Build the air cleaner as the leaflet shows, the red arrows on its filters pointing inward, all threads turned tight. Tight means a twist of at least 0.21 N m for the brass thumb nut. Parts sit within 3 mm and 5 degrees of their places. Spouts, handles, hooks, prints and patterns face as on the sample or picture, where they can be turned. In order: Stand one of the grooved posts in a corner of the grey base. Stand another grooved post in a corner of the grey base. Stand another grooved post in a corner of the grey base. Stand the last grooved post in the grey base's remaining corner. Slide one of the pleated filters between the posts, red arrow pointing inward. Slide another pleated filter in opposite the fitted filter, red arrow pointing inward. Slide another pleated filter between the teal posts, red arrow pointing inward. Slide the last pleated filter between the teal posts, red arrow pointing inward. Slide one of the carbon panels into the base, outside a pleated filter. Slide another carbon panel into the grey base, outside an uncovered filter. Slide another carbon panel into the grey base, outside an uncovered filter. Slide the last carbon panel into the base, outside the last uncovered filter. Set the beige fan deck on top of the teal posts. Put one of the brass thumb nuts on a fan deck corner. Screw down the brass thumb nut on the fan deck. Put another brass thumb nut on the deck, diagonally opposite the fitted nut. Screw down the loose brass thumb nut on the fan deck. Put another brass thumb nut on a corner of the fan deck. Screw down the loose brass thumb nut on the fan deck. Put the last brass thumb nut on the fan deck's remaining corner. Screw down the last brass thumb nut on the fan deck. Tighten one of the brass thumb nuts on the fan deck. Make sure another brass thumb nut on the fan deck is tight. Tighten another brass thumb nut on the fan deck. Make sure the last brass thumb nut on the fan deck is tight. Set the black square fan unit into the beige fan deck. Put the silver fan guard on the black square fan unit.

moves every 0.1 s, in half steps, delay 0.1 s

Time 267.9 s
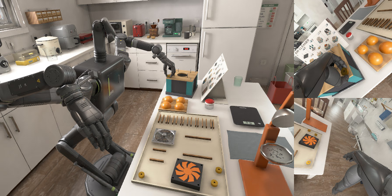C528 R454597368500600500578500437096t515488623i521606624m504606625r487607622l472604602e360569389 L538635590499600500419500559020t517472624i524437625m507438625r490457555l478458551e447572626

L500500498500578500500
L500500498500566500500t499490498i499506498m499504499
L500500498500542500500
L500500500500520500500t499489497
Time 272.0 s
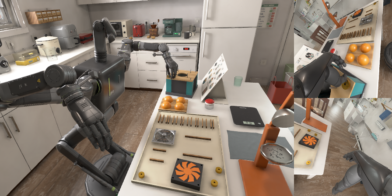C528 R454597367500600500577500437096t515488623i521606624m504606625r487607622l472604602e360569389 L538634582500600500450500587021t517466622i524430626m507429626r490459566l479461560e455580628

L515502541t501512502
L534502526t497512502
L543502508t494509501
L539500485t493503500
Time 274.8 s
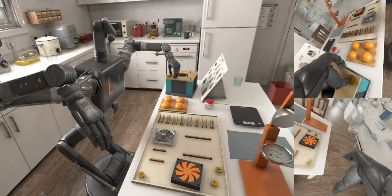C528 R455597368500600500577500437096t515488623i521606624m504606625r487607622l472604602e360569389 L544634581501600500450501587030t508475624i524430626m507429626r490459566l479461560e462582628

L458500487t509495500
L458500511t510501501e457496501
L471500529t507505501
L493502539t504508501
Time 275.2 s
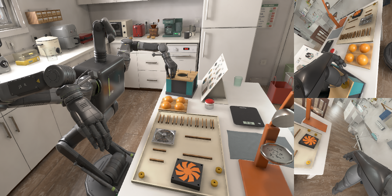C528 R454597368500600500578500437096t515488623i521606624m504606625r487607622l472604602e360569389 L537634583500600500450501586025t519470624i524430626m507429626r490459566l479461560e455581628

L514502539t500508501
L532502524t498507501
L543500508t494506501
L541500487t493502500
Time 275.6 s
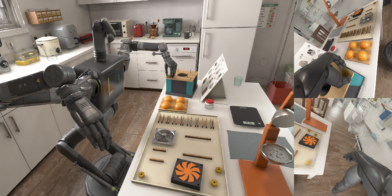C528 R454597368500600500578500437096t515488623i521606624m504606625r487607622l472604602e360569389 L541634588500600499449500586038t521483625i524430626m507430626r490459566l479461560e458582629

L530500469t492496499
L510498457t495493499
L489498457t499490499
L469498468t503489499
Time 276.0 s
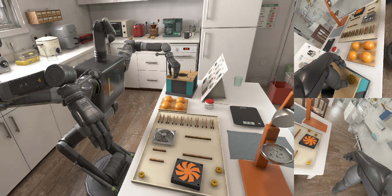C528 R455597368500600500578500437096t515488623i521606624m504606625r487607622l472604602e360569389 L545634583500600500450500586037t506482624i524430626m507429626r490459566l479461560e462582628

L458498485t509490500
L456498507t514495501
L465498526t514504502
L486502544t508509502
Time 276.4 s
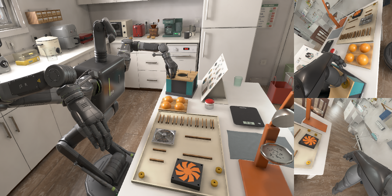C528 R454597367500600500577500437096t515488623i521606624m504606625r487607622l472604602e360569389 L537634584500600499450501587021t519466622i524430626m507430626r490459566l479461560e455581628

L506506550t503513502
L512506535t499511502
Lt497507501
Lt495501500
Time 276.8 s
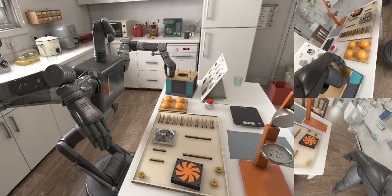C528 R455597368500600500578500437096t515488623i521606624m504606625r487607622l472604602e360569389 L538635590500600499450501586034t519479625i524430626m507429626r490459566l479461560e454581628

hold
hold
Lt499499500
hold
